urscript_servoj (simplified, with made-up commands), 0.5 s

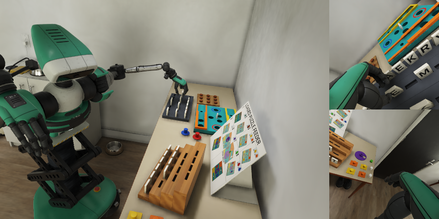R joints 32 115 25 107 113 -85 26, 438 -348 366, 0 0 -100, 100 0 0, 96, tips 15 -12 123, 21 106 124, 4 106 125, -13 107 122, -28 104 102. L joints 123 117 -95 88 84 -58 -12, 364 725 86, 4 12 -99, -93 -35 -8, 20, tips 15 -29 125, 24 -64 126, 7 -64 125, -10 -40 66, -21 -39 60. Torso joints 132. Base. Camera 972 -601 755, -42 77 -48, 86 51 7
right: servoj([0.5660, 2.0054, 0.4278, 1.8678, 1.9698, -1.4855, 0.4483])
right: rq_move(0)
right: set_thumb([0.015, -0.012, 0.123])
right: set_index([0.021, 0.106, 0.124])
right: set_middle([0.004, 0.106, 0.125])
right: set_ring([-0.013, 0.107, 0.122])
right: set_little([-0.028, 0.104, 0.102])
left: servoj([2.1494, 2.0489, -1.6534, 1.5363, 1.4680, -1.0186, -0.2012])
left: rq_move(203)
left: set_thumb([0.015, -0.029, 0.125])
left: set_index([0.024, -0.064, 0.126])
left: set_middle([0.007, -0.064, 0.125])
left: set_ring([-0.010, -0.040, 0.066])
left: set_little([-0.021, -0.039, 0.060])
set_torso([0.132])
set_base([0.000, 0.000, 0.0000])

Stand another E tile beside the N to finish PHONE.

left: servoj([2.1473, 2.0364, -1.6714, 1.5209, 1.4774, -0.9982, -0.2122])
left: rq_move(202)
left: set_thumb([0.015, -0.030, 0.125])
left: set_little([-0.021, -0.039, 0.059])
set_base([0.000, 0.000, 0.0005])
